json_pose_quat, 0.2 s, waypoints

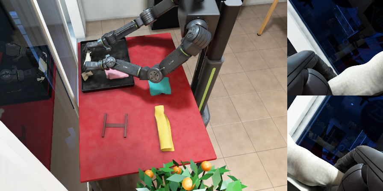R 727 -51 35, 54 29 -79, 80 11 58, 8, tips 11 24 105, 20 45 106, 5 44 105, -8 36 47, -19 35 43. L 715 90 44, 60 -13 -79, -80 -11 -59, 17, tips 12 -5 106, 18 -35 103, 4 -34 104, -9 -36 47, -18 -35 43. Base. Camera 371 1121 1161, -2 -59 -81, -100 2 1
{"right": {"position": [0.727, -0.051, 0.035], "rotation": [0.125, 0.596, 0.736, 0.295], "gripper": 0.008, "thumb": [0.011, 0.024, 0.105], "index": [0.020, 0.045, 0.106], "middle": [0.005, 0.044, 0.105], "ring": [-0.008, 0.036, 0.047], "little": [-0.019, 0.035, 0.043]}, "left": {"position": [0.715, 0.090, 0.044], "rotation": [0.165, -0.691, 0.646, -0.278], "gripper": 0.017, "thumb": [0.012, -0.005, 0.106], "index": [0.018, -0.035, 0.103], "middle": [0.004, -0.034, 0.104], "ring": [-0.009, -0.036, 0.047], "little": [-0.018, -0.035, 0.043]}, "base": [0.000, 0.000, 0.000]}

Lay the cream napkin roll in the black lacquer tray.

{"right": {"position": [0.728, -0.050, 0.033], "rotation": [0.126, 0.597, 0.735, 0.294], "gripper": 0.001, "thumb": [0.013, 0.039, 0.100], "index": [0.019, 0.038, 0.103], "middle": [0.005, 0.038, 0.103], "ring": [-0.009, 0.036, 0.047]}, "left": {"position": [0.717, 0.090, 0.043], "rotation": [0.166, -0.691, 0.646, -0.277], "gripper": 0.002, "thumb": [0.013, -0.010, 0.106], "index": [0.018, -0.036, 0.103], "middle": [0.004, -0.032, 0.102], "little": [-0.018, -0.034, 0.043]}}
